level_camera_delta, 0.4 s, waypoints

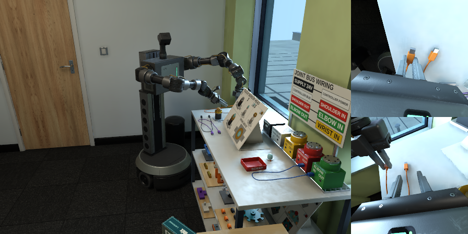R 381 719 2004, 83 55 -9, -10 0 -99, 40. L 481 754 2081, -12 99 2, -15 0 -99, 16. Base. Camera 1601, -1 38 93, 100 2 0

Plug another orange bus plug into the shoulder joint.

R521523519500505498500 L495458518495514479484 B500500500
